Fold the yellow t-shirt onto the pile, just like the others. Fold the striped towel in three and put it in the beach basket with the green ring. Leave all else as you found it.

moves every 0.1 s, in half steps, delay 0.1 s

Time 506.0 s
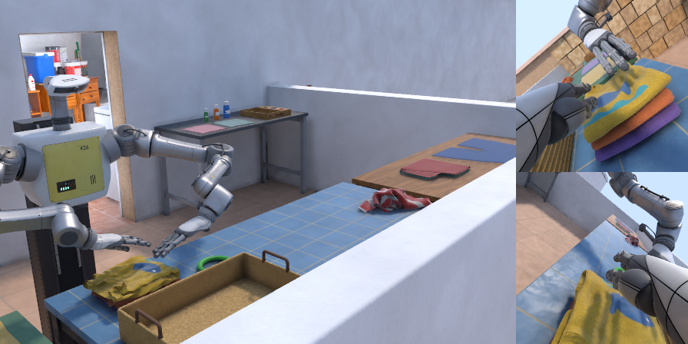C516 R384681616517597517568476569040t530603603i529655604m505664613r481656605e276624567 L433681629481596479567528569038t530396602i529347608m505336613r481343605e456628740

R499448503 L498446501i500501500m500497496
R499480503m500503496 Li501497495
L498498501i501495494m500498498
R500500500m500500499 Lm500501500
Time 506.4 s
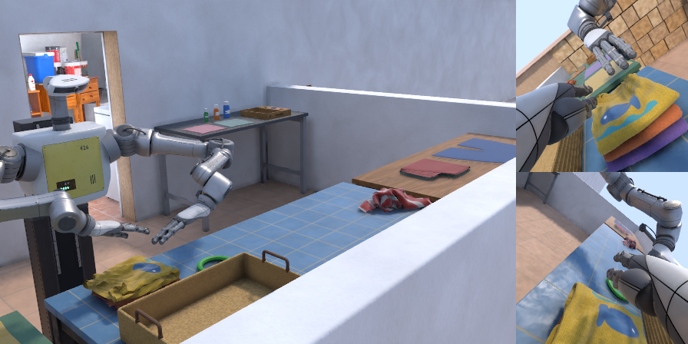C516 R384672616517597517568476569040t530604601i529655604m505666610r481656605e276618566 L432673629481596479567528569038t530396602i529350610m505334610r481343605e457623741

Rm500499501 Lm500501501
Li500501500
R501490496499506504500 L504490505502494499500i500497496e503484501
R507474483499520509500 L517474513510482499500
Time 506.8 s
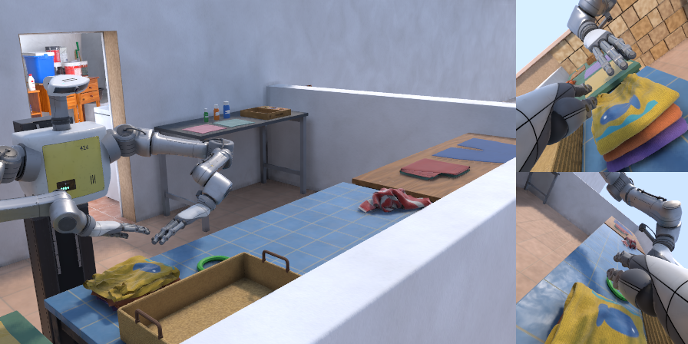C516 R384672616517597517568476569040t530605601i529655604m505666610r481656605e276618566 L432673629481596479567528569038t530396602i529350610m505334610r481343605e457623741

R513460475497530511500 L528460520514474498500
R512456473498534513500e510458499 L530454522514472498500
R512456473498534513500e512458498 L530454522514472498500
R514458470498534513500 L530456522515470495500i500501500
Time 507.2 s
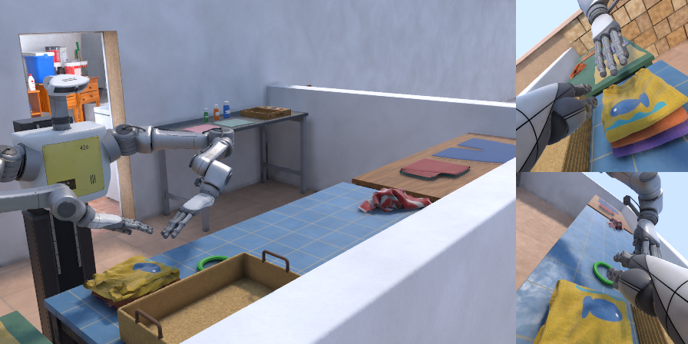C516 R386664610510599513584484552040t530605601i529655604m505666610r481656605e276611566 L439665633485598486553520583039t530396602i528348609m505334610r481343605e458612746

R513458468498534513500 L530458522515470495500i500497496
R513456468496534514500 L532452521516472497500
R514458470496534514500 L530456522516472497500
R514456472498534513500 L530456522515470495500
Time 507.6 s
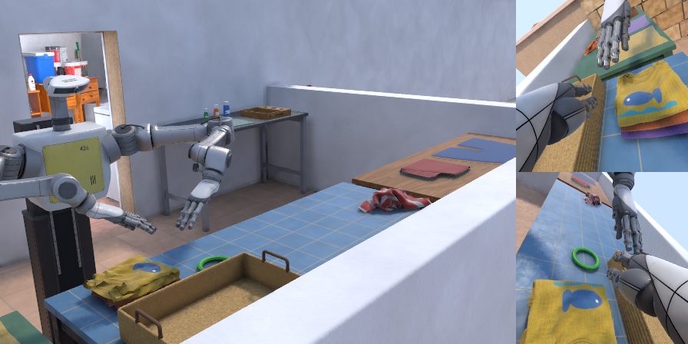C516 R389655603503600510595495529040t530605601i529655604m505666610r481656605e278604566 L446656638490599495534508594038t530396602i528349609m505334610r481343605e458602751

R514456470498534513500 L530456522513470496500
R514456470496534514500 L530456520514472498500
R514458470496534514500 L530456522516472497500
R514458470498532513500 L532456521516472497500
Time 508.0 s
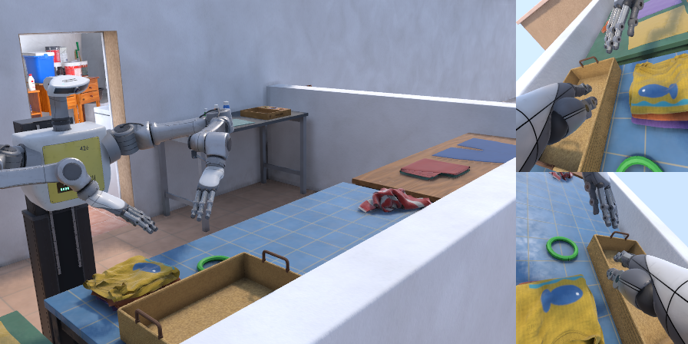C516 R392646596494599509600505504040t530605601i529655604m505666610r481656605e283597566 L453647642492600504512497599039t530396602i528348609m505334610r481343605e457594753

R514458470498532513500 L530456520516472497500e494464496
R513456468496534514500 L530456520515472495500
R513456468497534516500 L532456521515470495500
R514458470497534516500 L532456521516470497500
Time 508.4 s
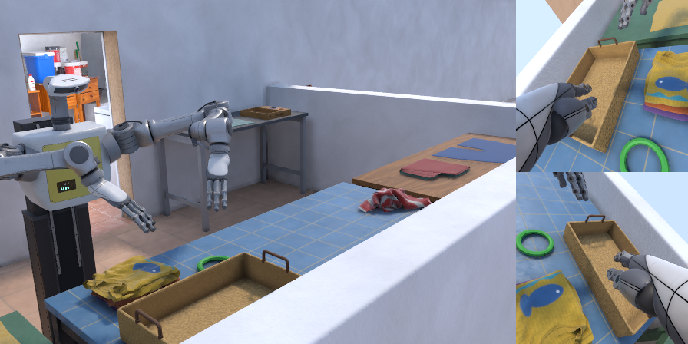C516 R395638590487599510597514482040t530605601i529655604m505666610r481656605e289590568 L459639646493599512493487599039t530396602i528348609m505334610r481343605e456586754

R514458470496534514500 L530456522516472497500
R513458468496532514500 L530456522515472495500
R510466474497526511500 L525462517513478496500
R505480488497514505500 L511480509508488498500
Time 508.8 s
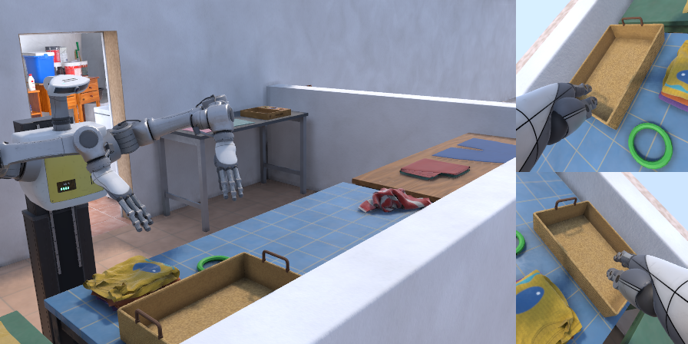C516 R398629582478597513586525456040t530605601i529655604m505666610r481656605e297583571 L468629652491597522469476592039t530396602i528348609m505334610r481343605e454581753

L501494502
R496498501
hold
hold
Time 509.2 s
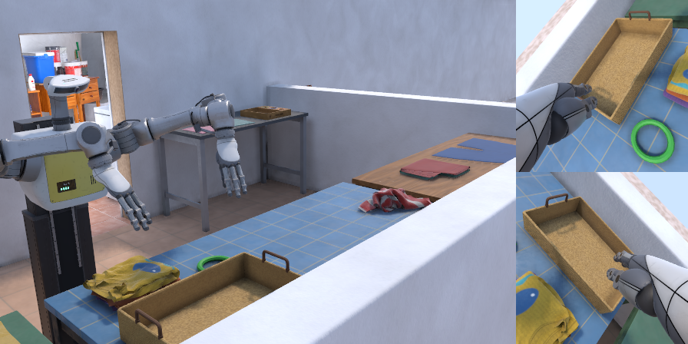C516 R398627581477597513584526452040t530605601i529655604m505666610r481656605e300581571 L469627653491597524466474590039t530396602i528348609m505334610r481343605e454579752

hold
R496500501 L496500499
R496500499
hold
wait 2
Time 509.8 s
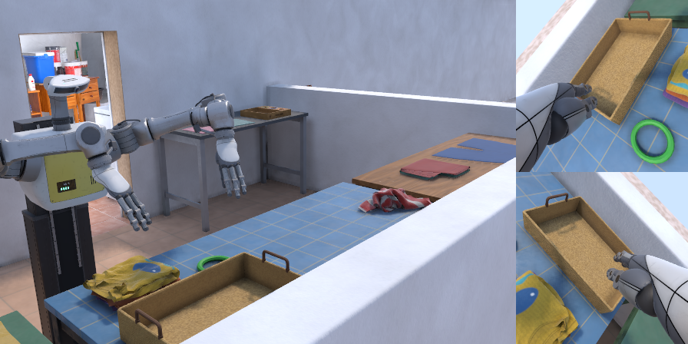C516 R398628581477597513584526452040t530605601i529655604m505666610r481656605e299581571 L468628652491597524466474590039t530396602i528348609m505334610r481343605e454579751

Lt500501501i501498497
Lt495519517i500506506m500506506r501502502
Lt488554533i498520517m501519516r503511511
Lt482590532i497530521m501533520r505521518
Lt484590516i497530517m501543518r506532521
Lm501531510r505524513
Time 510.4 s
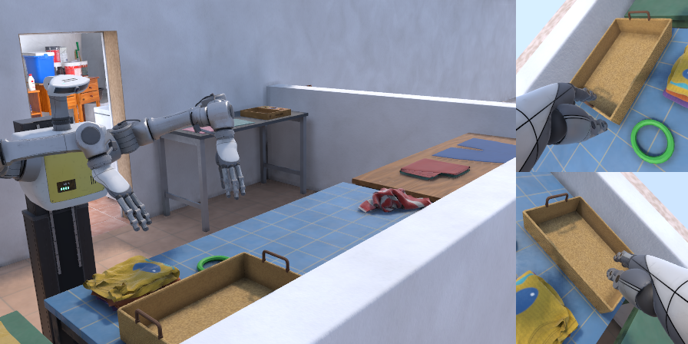C516 R398628581477597513584526452040t530605601i529655604m505666610r481656605e299581571 L468628652491597524466474590068t519444633i527367625m506354626r484354616e454579751

Lt495533495m501519504r503518508
Li500503501r501512503
Lm500503500r500508502
Rt500498502i500499502
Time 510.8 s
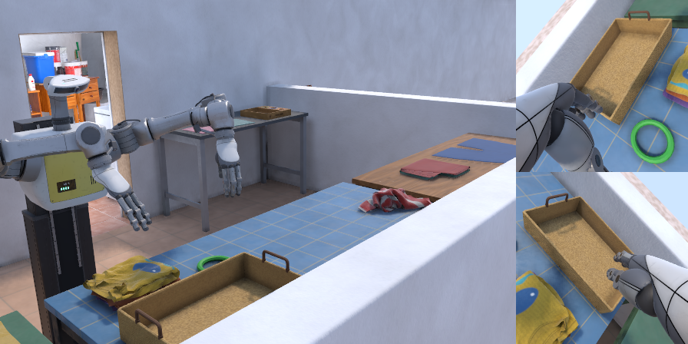C516 R398628581477597513584526452040t530605601i529655604m505666610r481656605e299581571 L468628652491597524466474590104t509508634i525387634m507387636r489382630e454579751

Rt495481518i499490511m500494506r501498502
Rt488445534i498480519m501481516r503489511
Rt482410532i497464526m501465522r505477518
Rt484410516i498473518m501460517r506466521
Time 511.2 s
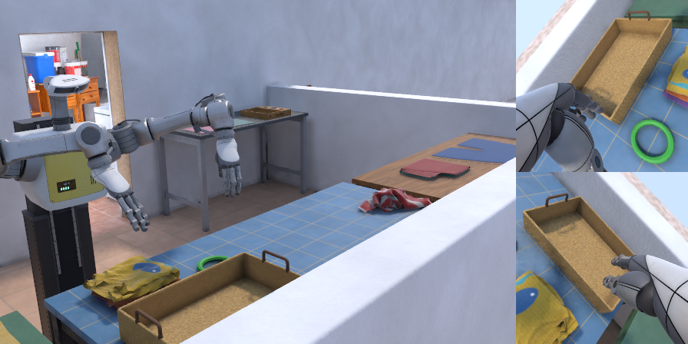C516 R398628581477597513584526452051t526585619i528646615m505658617r482653609e299581571 L468628652491597524466474590104t509510633i525388635m507387636r488386631e454579751

Ri498479511m501470510r505475513
Rt495467495i499490504m500484503r503482507
Rm500492501r501490503
hold
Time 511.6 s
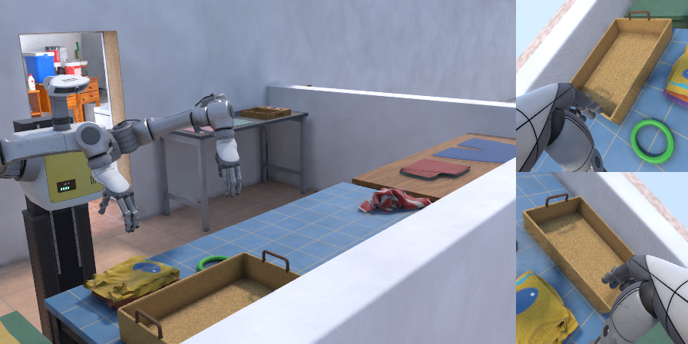C516 R398628581477597513584526452103t510497635i525615634m506617636r488619629e299581571 L468628652491597524466474590104t509510633i525388635m507387636r488386631e454579751

B500501500
B500504500
B500508500
B500512500
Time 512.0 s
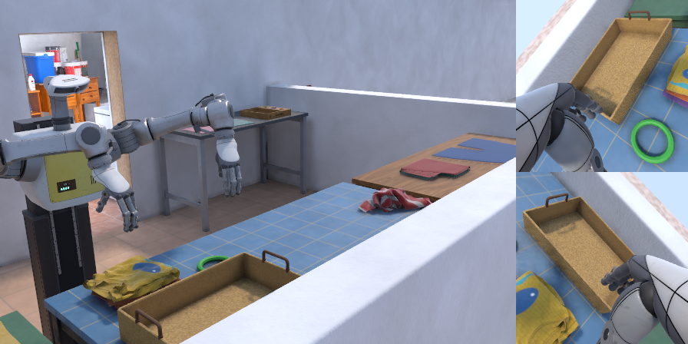C516 R398628581478597513584526452104t509490633i525613635m506613636r489613631e300581572 L468627653491597524466474590104t509510633i525388635m507387636r488386631e455579752

L501498504 B500517500
B500522500
B500526500
B500530501
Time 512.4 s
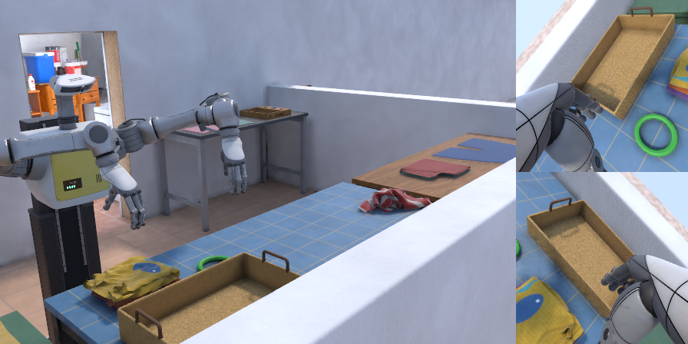C516 R403628586478597513584526452104t509490633i525613635m506613636r489613631e305581577 L473627657491597524466474590104t509510633i525388635m507387636r488386631e459579757

B500534501
B499538500
B499542500
B500546501
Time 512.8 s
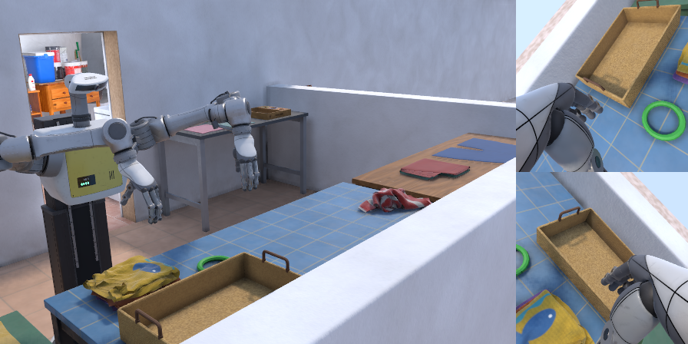C516 R413628597477597513584526453104t509490633i525613635m506613636r489613631e315581587 L484627668491597524466474590104t509510633i525388635m507387636r488386631e469579767

B500549501
B500552500
B500555500
B500559501
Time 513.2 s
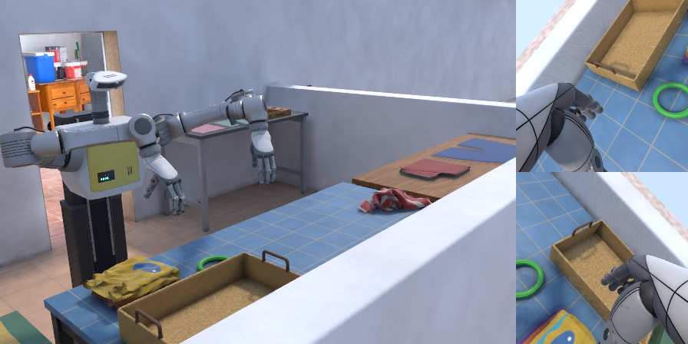C516 R428628612477597513584526453104t509490633i525613635m506613636r488613631e330581602 L498627683491597524466474590104t509510633i525388635m507387636r488386631e484579782

B499561501
B499564501
B500567501
B500569501
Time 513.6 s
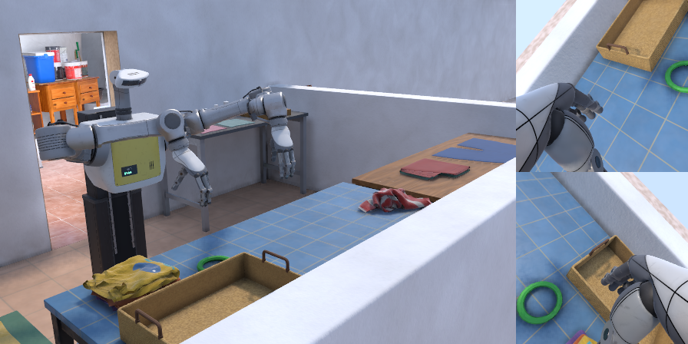C516 R447628631477597513584526453104t509490633i525613635m506613636r488613631e348581621 L517627702491597524466474590104t509510633i525388635m507387636r488386631e502579801

B499570500
B499571501
B500573501
B500574501
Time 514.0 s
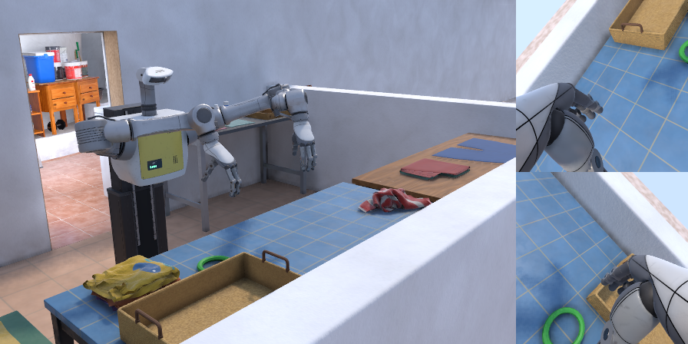C516 R468628653477597513584526453104t509490633i525613635m506613636r488613631e370581642 L538628724491597524466474590104t509510633i525388635m507387636r488386631e523579823

B500576500
B499576501
B499576501
B499576501
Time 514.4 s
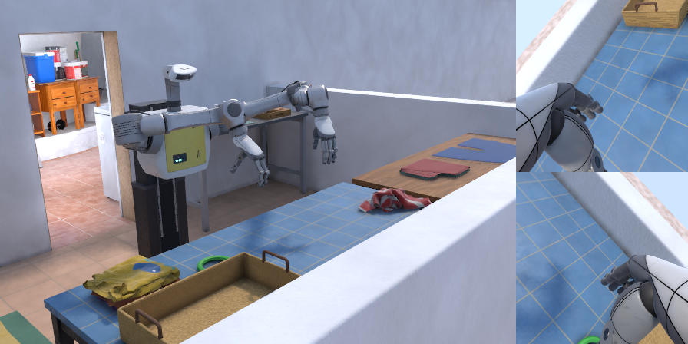C516 R491628676477597513584526453104t509490633i525613635m506613636r488613631e392581665 L561628748491597524465474590104t509510633i525388635m507387636r488386631e546579847

B500576501
R498498501 B500575501
B500575501
B499574501
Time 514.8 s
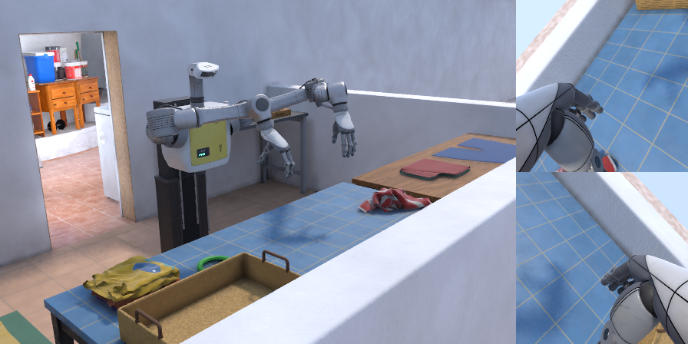C516 R511627697477597513585526453104t509490633i525613635m506613636r488613631e416581689 L581627769491597524465474590104t509510633i525388635m507387636r488386631e568579871

B499572501
B500570500
B500569500
B500567501
